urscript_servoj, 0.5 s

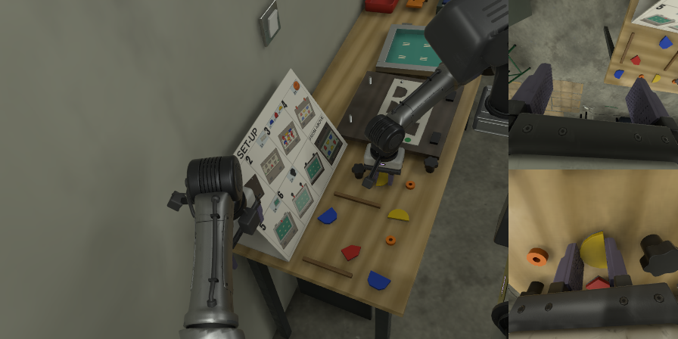R joints 62 63 -90 120 66 -76 -36, 395 -296 20, 0 0 -100, 99 11 0, 30. L joints 101 36 -83 99 101 -102 64, 521 160 341, 0 0 -100, 0 -100 0, 94. Torso joints 320. Base. Camera 169 467 1041, 43 -49 -75, -87 -46 -20
servoj([1.0864, 1.0946, -1.5635, 2.0980, 1.1573, -1.3282, -0.6288]) # right
rq_move(174) # right
servoj([1.7550, 0.6344, -1.4431, 1.7205, 1.7567, -1.7801, 1.1154]) # left
rq_move(0) # left
set_torso([0.320])
set_base([0.000, 0.000, 0.0000])

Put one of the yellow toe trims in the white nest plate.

servoj([1.1770, 1.2619, -1.4710, 2.0872, 1.3303, -1.3929, -0.8048]) # right
rq_move(201) # right
